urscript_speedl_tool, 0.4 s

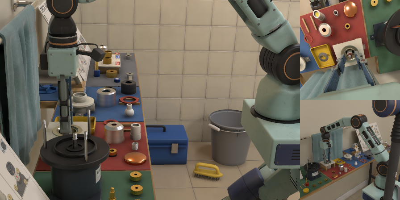R -185 435 994, 0 100 0, 8 0 -100, 36. Base. Camera 521, 1 36 93, 100 -3 0

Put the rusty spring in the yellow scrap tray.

speedl(in_tool([-0.001, 0.000, -0.002, 0.00, 0.00, 0.00]), a=5)
rq_move(255)
set_base([0.000, 0.000, 0.000])
